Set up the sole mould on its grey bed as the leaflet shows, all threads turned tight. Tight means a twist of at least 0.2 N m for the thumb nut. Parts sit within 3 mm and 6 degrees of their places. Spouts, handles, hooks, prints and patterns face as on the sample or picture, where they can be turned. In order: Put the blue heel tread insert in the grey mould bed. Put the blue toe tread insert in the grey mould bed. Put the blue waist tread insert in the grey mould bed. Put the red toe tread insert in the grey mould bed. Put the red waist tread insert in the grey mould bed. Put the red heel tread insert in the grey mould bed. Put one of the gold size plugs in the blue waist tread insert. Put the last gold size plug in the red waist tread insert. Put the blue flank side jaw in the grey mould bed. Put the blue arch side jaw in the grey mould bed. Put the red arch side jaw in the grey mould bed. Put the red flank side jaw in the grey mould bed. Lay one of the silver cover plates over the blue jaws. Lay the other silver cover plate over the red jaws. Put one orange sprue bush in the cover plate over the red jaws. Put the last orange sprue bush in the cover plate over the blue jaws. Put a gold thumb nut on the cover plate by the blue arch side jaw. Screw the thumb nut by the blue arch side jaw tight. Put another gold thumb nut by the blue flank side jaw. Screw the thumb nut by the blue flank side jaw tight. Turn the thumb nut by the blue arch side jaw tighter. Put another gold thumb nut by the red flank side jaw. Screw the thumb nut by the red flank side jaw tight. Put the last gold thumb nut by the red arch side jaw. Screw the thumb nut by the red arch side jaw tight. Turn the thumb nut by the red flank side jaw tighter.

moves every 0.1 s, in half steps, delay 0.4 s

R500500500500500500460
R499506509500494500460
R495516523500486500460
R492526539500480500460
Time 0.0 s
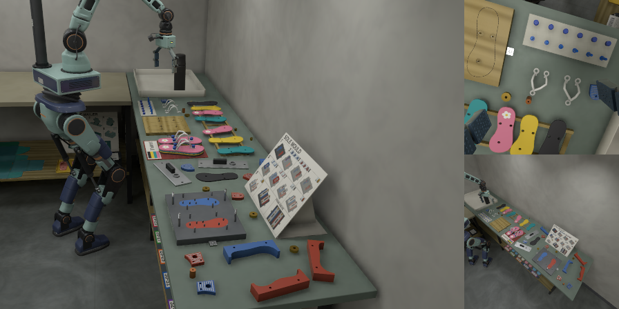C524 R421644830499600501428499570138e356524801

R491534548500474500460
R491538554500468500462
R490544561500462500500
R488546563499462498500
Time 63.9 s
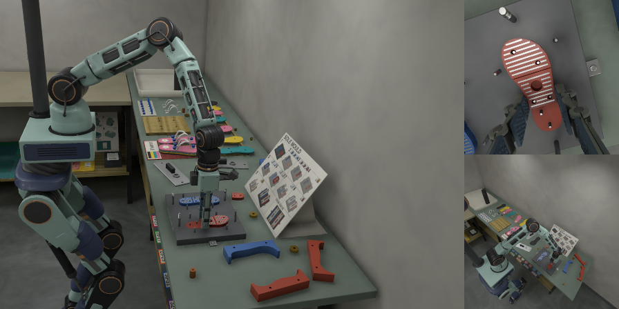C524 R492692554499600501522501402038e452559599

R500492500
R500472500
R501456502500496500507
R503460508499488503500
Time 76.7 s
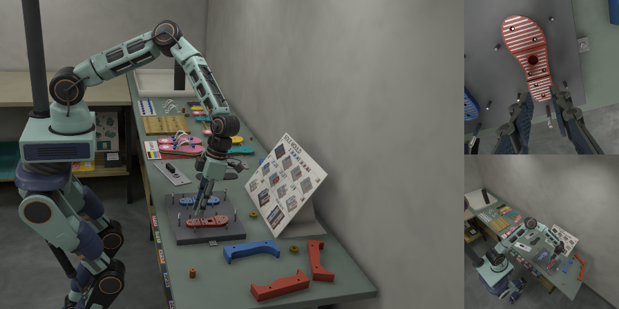C524 R488680553478597494527500404027e454563610

hold
hold
hold
hold
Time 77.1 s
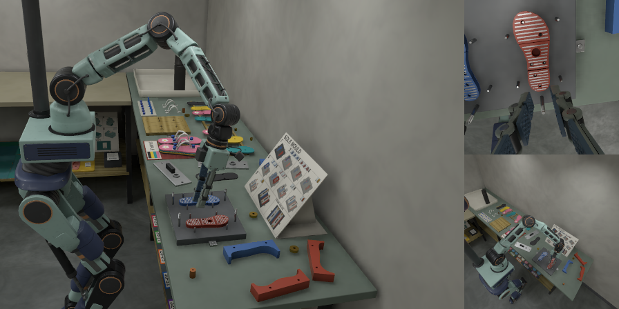C524 R487673553479597491540501409027e451557611

B500501500
B500504500
B501508500
B501512501
B501515501
B502519501
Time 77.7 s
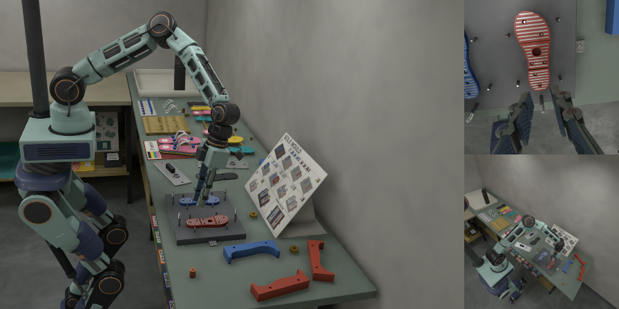C524 R487673553478597491541501409027e451557611

B502522500
B502525501
B502528501
B503530501
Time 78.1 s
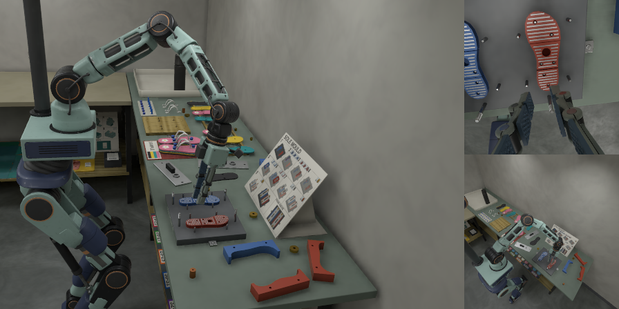C524 R487673558478597491541501409027e450557616

B503532501
B503533501
B503536502
B503536502
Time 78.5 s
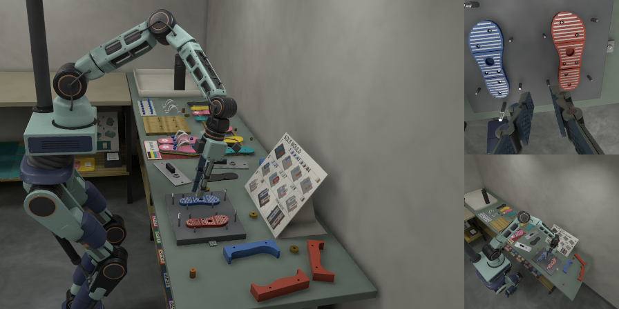C524 R485673569478597491542501409027e448557627

B503537501
B504539501
B504539502
B503539502
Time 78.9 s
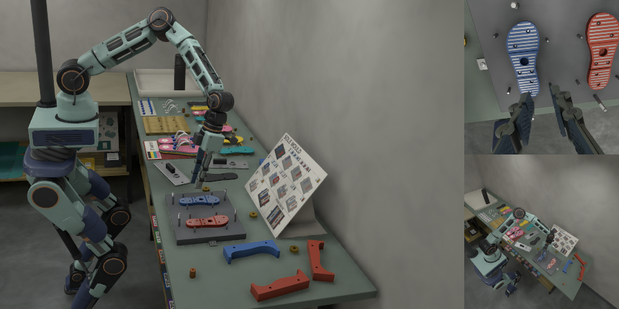C524 R483673584478597491542501409027e446557642

B503538501
B503538501
B503537501
B503535502
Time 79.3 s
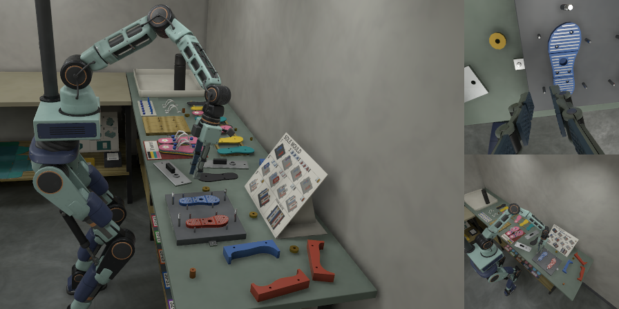C524 R480673601478597491542501409027e443557659

B503534502
B503531501
B503528501
B502525501
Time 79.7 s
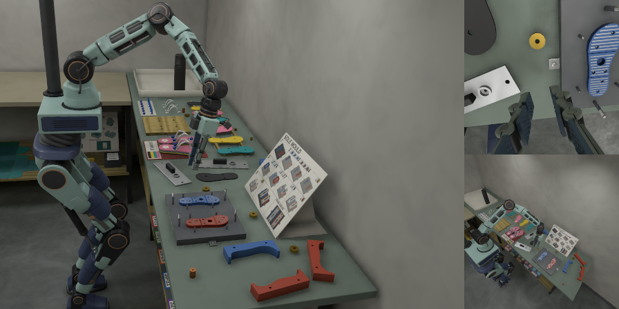C524 R478673617478597491543501410027e440557675

B502523501
B502521501
B502517501
B501514500
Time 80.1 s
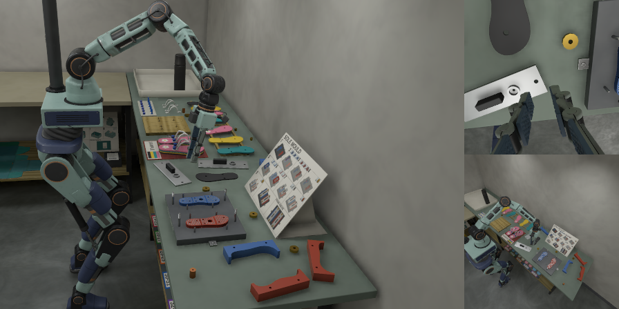C524 R475673632479597491543501410027e437557689

B501510500
B500507500
hold
hold
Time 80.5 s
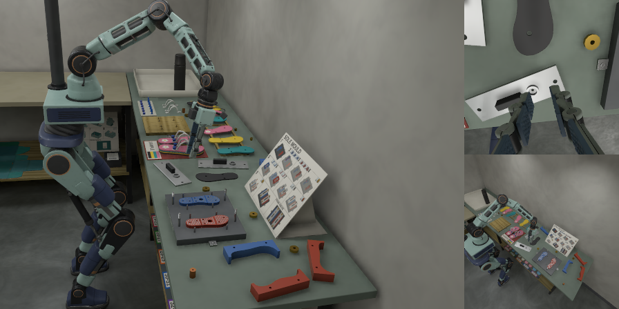C524 R474673641479597491543501410027e436557698

hold
hold
hold
R501498515500488500500
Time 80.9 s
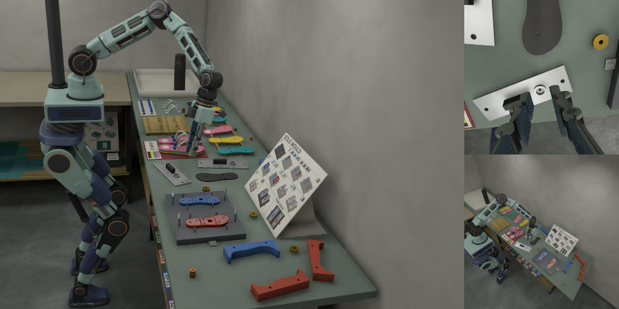C524 R473673644479597491543501410027e435557702

R502494529501476497500
R503492544501466497500
R505490549501458497500
R506490559502450499500
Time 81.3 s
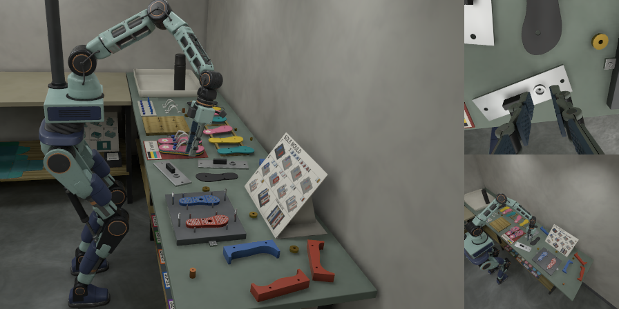C524 R473673644479597490544501410027e435557701

R505488564504446499500
R506488566504446499500
R506488566504446499500
R506488566504446499500
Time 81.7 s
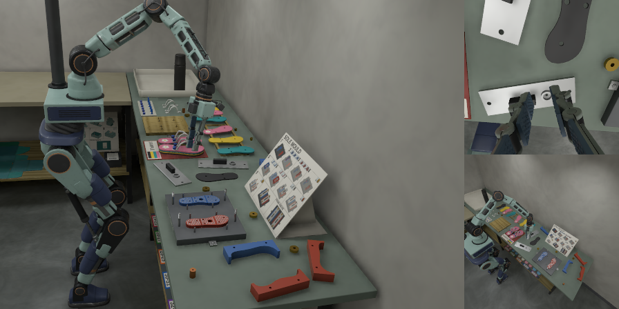C524 R474671654484598486567500426027e430552706

R504488566506446498500
R504488566506444500500
R506488566504444501500
R506488566504446501500
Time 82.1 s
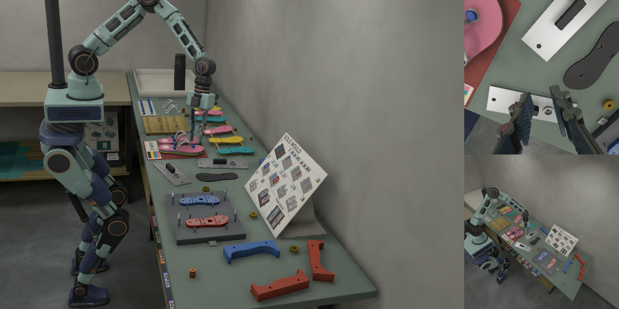C524 R475668668492598483591501460027e422544712

R504488566504446501500
R504488564505446502500
R504488566505446502500
R506488566505446502500
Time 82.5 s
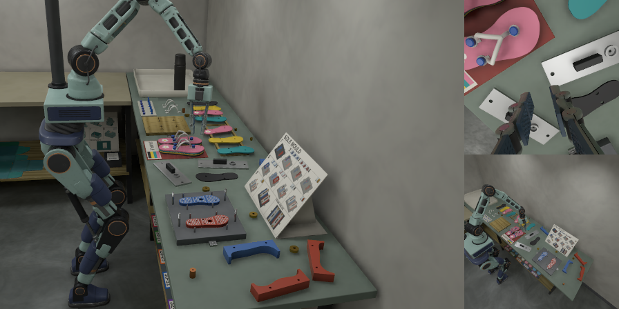C524 R476666683500599485600501501027e415538713

R505488568505446502500
R504488566505446502500
R506488566505446502500
R504488566504446505500
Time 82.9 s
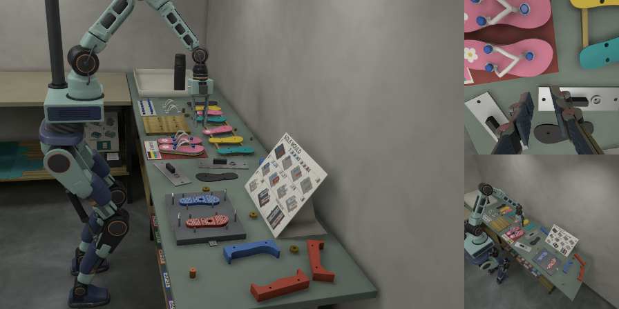C524 R477663697504599489591501542027e411534713

R504490564502446506500
R504490566503446503500
R504490564503446503500
R505488568502444506500
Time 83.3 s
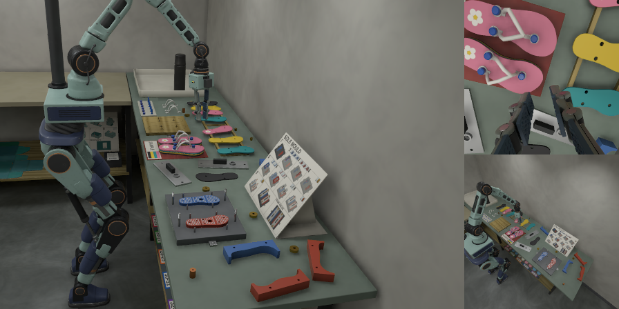C524 R478660712506600494566500575027e409533712

R505488568502444506500
R505488564501448504500
R503488558501452504500
R503492552501458504500
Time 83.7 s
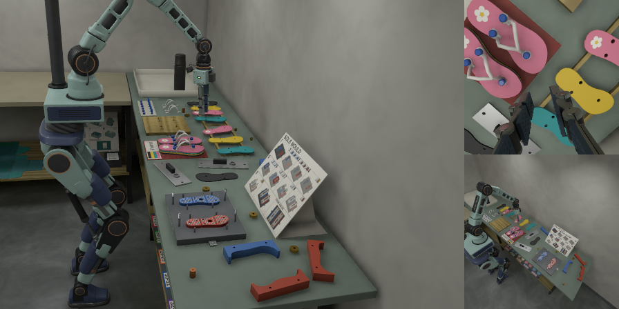C524 R479658726504600498530501595027e409533712

R502494542501466504500
R502494531501472502500
R502496523500480500500
R500498513500490500500
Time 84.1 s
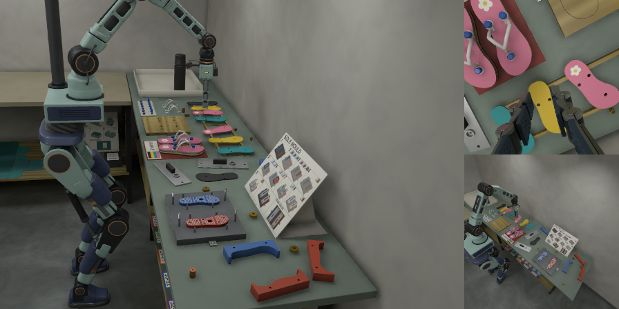C524 R480655740501600500492500600027e411535714

hold
R500500500
hold
R503502501500502500495
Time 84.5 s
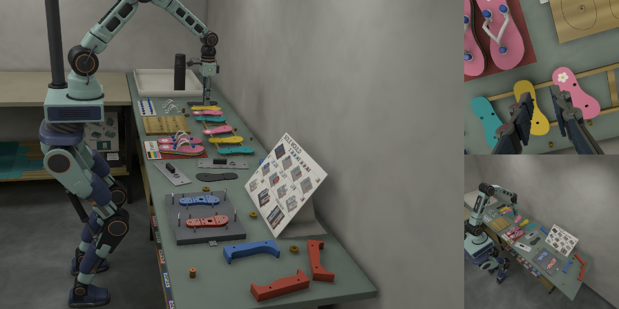C524 R481654746500600500473500596027e413537715

R515508514
R529518528501500496500
R544526540502498493500
R552528545504498492500
R561534553503500490500
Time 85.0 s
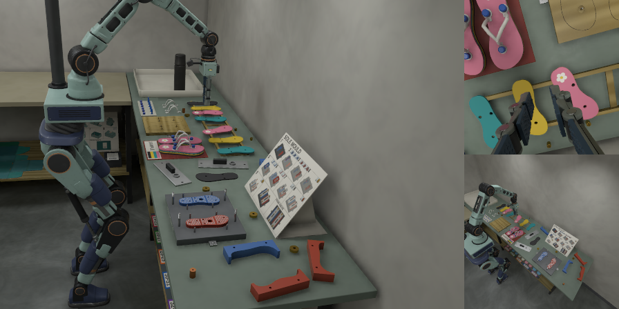C524 R481654746500600500473500596024e413537715

R567538559502500489500
R569540565504500488500
R571540564504500488500
R567538559504500488500
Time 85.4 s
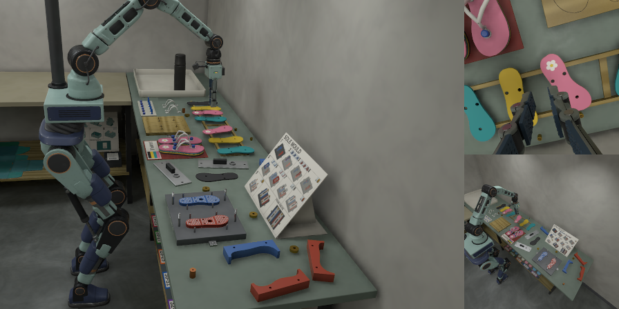C524 R490659754504600501473500596022e419545720

R562534555502500489500
R553528547503498490500
R546528539503498490500
R532524525
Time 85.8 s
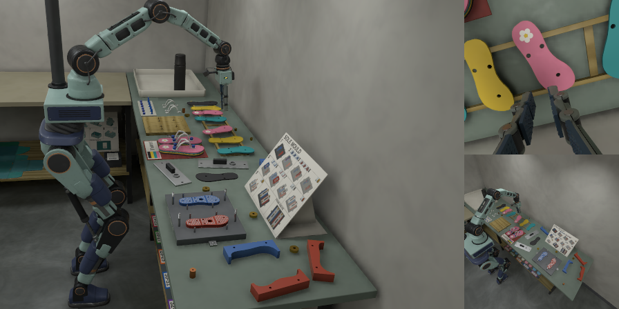C524 R505667767511599503473500596022e427559728

R519520517502500495500
R509512507
hold
hold
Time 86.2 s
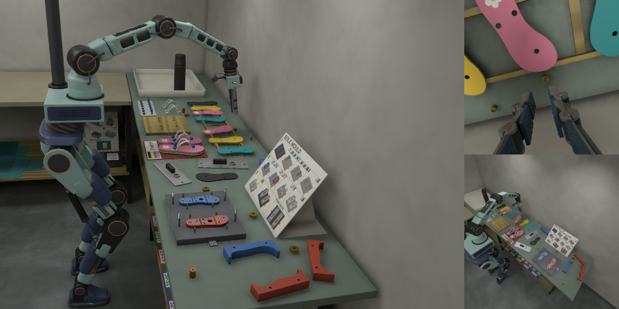C524 R516674777517598505472500596022e433575734

R500500500
hold
R502502499500494500500
R504506501500490500500
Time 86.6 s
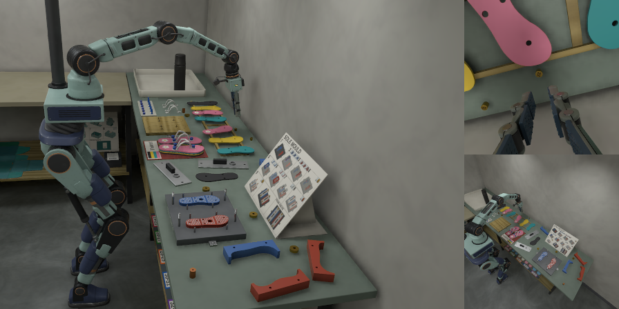C524 R519677780519598505472500596022e434579735

R504524501500492500500
R502544499500494500500
R500554500
R500554500
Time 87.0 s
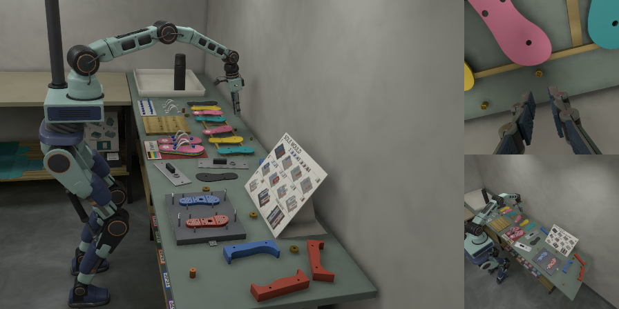C524 R519677780519598506471500596022e434579734

R500550500
R501542502
R500530500
R500520500
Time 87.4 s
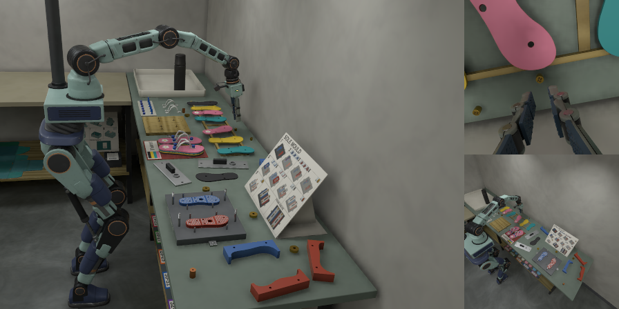C524 R520685779519598507466500594022e435585734

R500510500
hold
hold
R500500500500500500478
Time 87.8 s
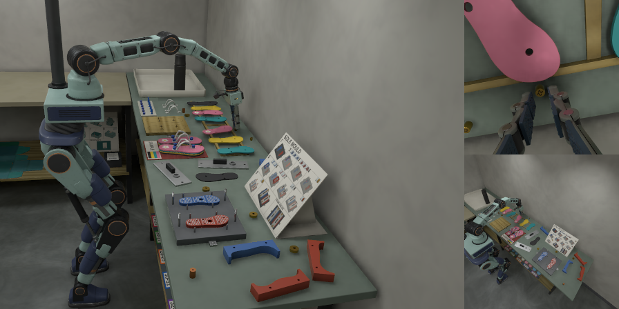C524 R519695780519598507466500594022e436591735

hold
hold
hold
hold
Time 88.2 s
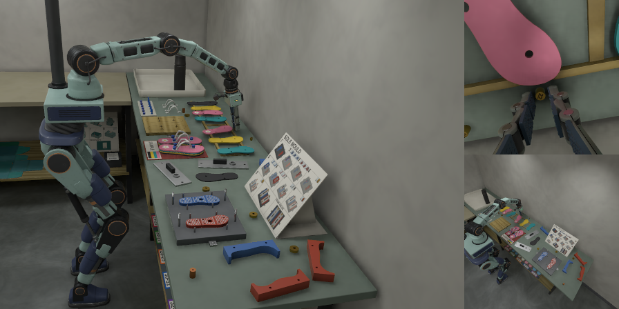C524 R519696780519598507466500594022e437592735

hold
hold
hold
R500478500
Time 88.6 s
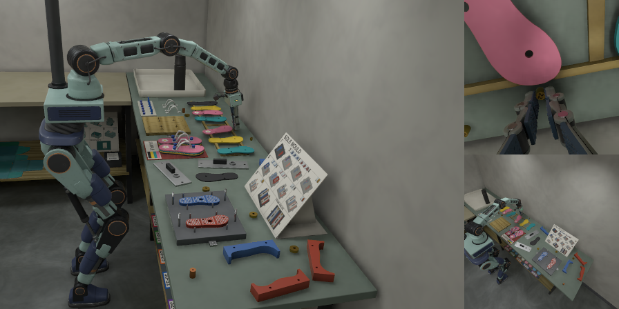C524 R519696780519598507466500594012e437592735

R500452500
R500428500
R500418500
R500404500
R499396498498502501500
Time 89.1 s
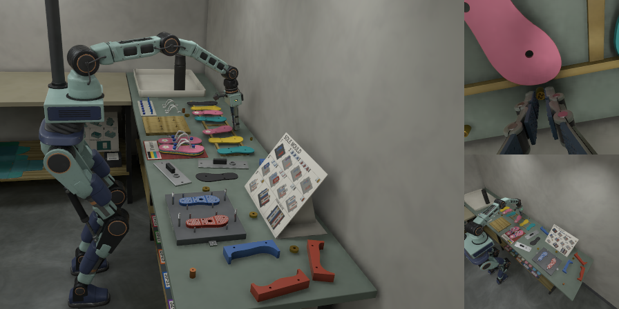C524 R519695780519598507466500594012e436591735

R499392496498506501500
R500394494501508502500
R499394492501510502500
R499398492500512500500
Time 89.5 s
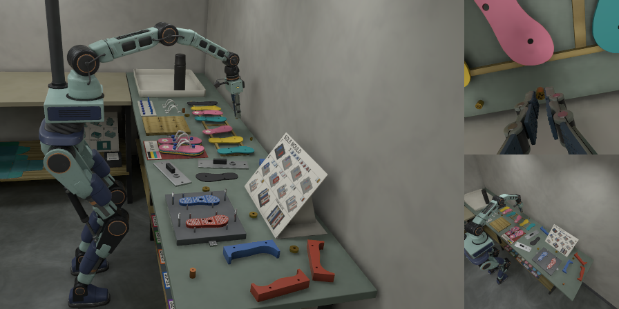C524 R520677780519598507466500594012e434579734

R500410494500512500500
R499426492498510501500
R499450485498512501500
R496470476500516500500
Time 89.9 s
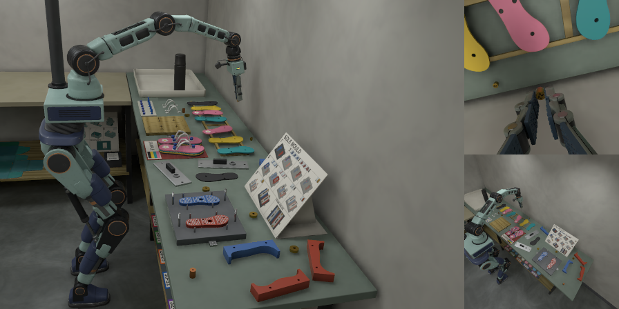C524 R519654778519598506471500596012e431569732

R494484458500520500500
R491494438500524500500
R488500417500528500500
R484500402500528500500
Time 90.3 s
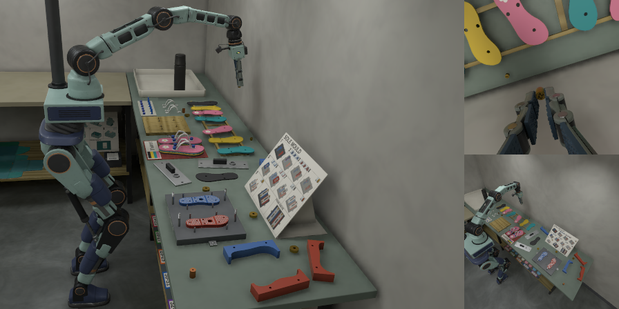C524 R519637776519598504480500598012e429565731

R482498394500526500500
R482500394500524500500
R482500394499522503500
R482500394499520503500
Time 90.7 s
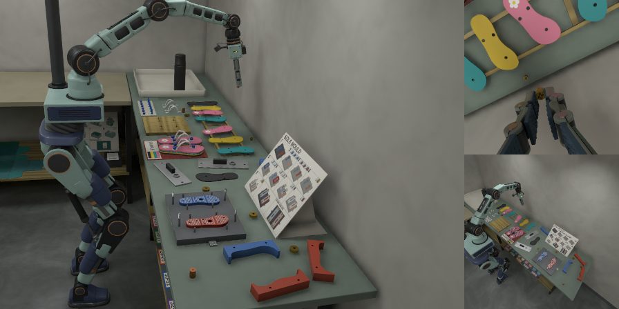C524 R517635763520598500498500600012e424554726

R482500394500518500500
R481498392500518500500
R482498394498516501500
R484500393498516501500
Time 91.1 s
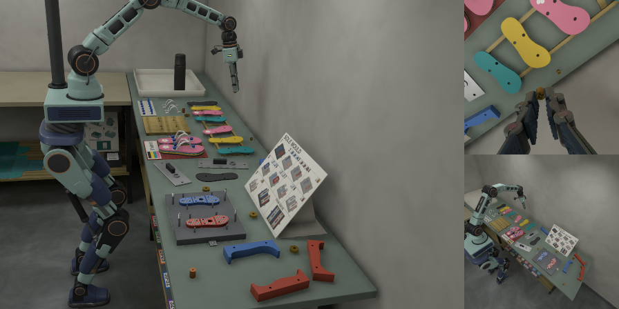C524 R513635740520598497516500599012e419543717

R482500396499516503500
R482500394501514502500
R481500392500514500500
R482500394498514501500
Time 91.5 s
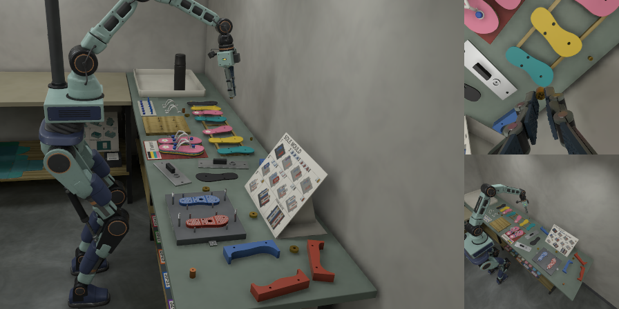C524 R509635717519598494529500596012e414536709

R483500398498512501500
R483500391498512501500
R481500392500512500500
R482500394500512500500
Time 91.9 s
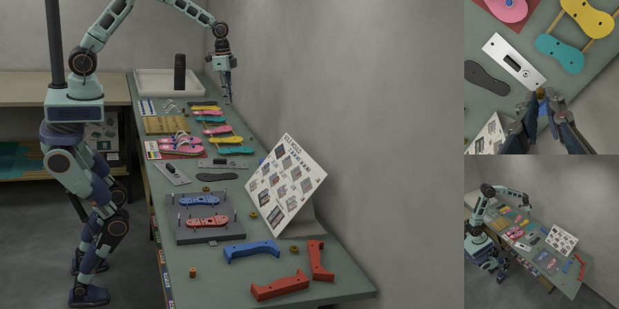C524 R505635694518598493540499592012e412532700

R482500396498512501500
R482500396498512501500
R482500394500512500500
R482500394500510500500
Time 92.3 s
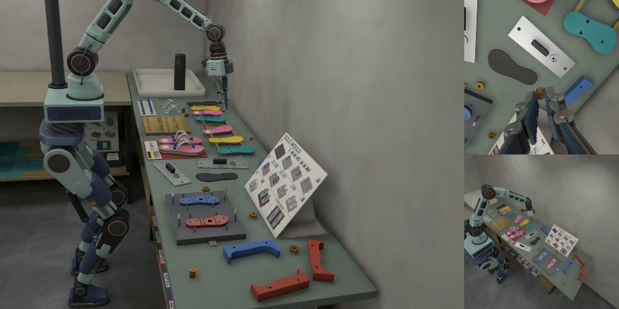C524 R501635670517598491548500588012e411531693

R482500396498510501500
R482500394497510499500
R484498393499510498500
R481500392500510500500
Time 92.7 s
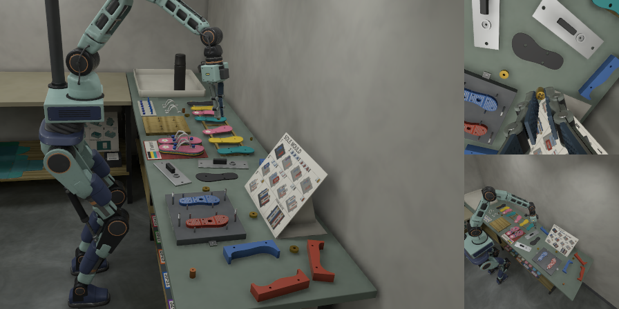C524 R497635647516598489556500583012e411531685

R481500392498510501500
R483500398498510501500
R484500406499508498500
R485504416499508498500
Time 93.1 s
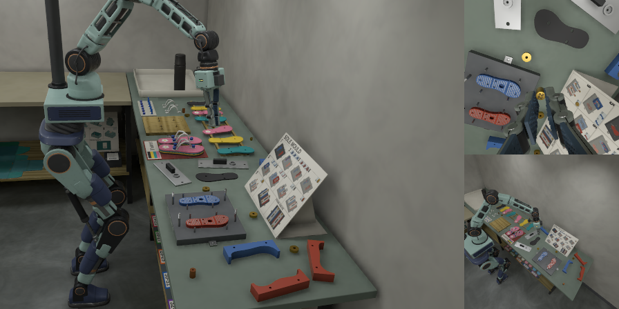C524 R493635625516598488562500579012e413534676

R489512434498506501500
R492526454498504501500
R497550473
R497572486
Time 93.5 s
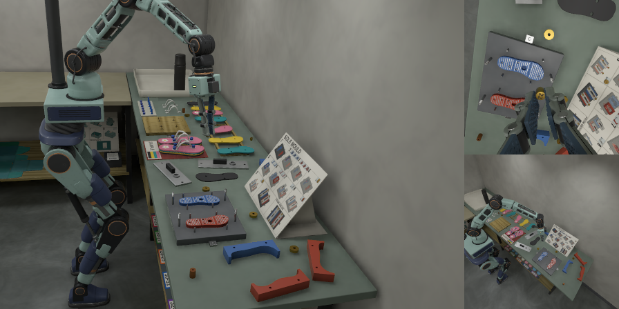C524 R490635602515598487567500574012e416539665

R499588492
R498598494
R498596494
R498590494
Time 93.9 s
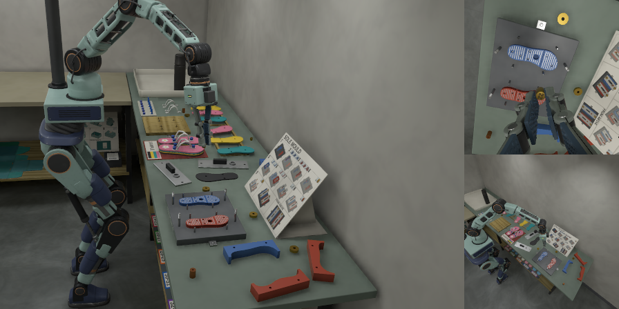C524 R488641591514598486570500572012e418544658

R499574496500502500500
R499558498
R500540500
R500526500
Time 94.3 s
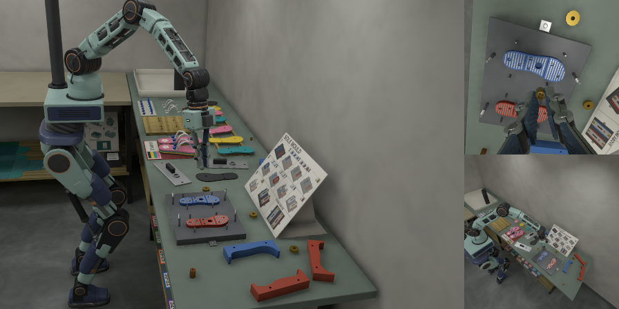C524 R487662589514598486570501572012e423552654

R501512502
R501504502
hold
hold
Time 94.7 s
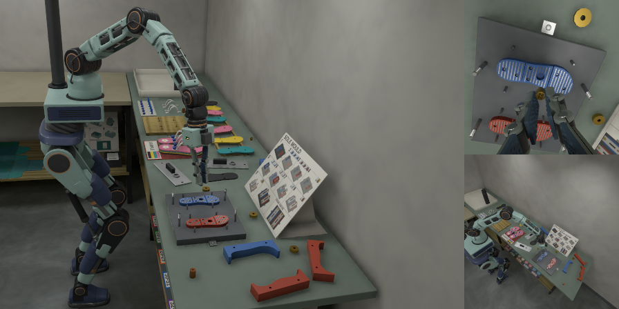C524 R487675589514598486570501571012e426558651

hold
R502498495502500499500
R504500492
R502504495
R501508497
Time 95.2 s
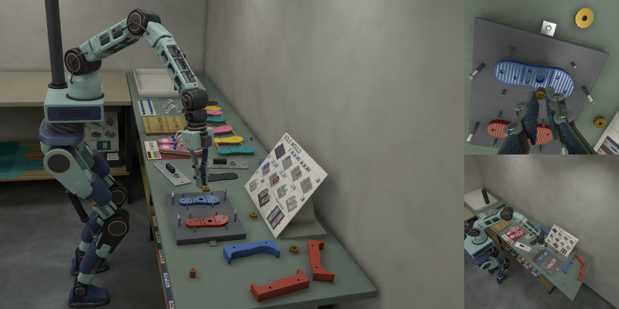C524 R487677589514598486570501571012e427559651

R500510500
R500512500
R498512501
R500510500
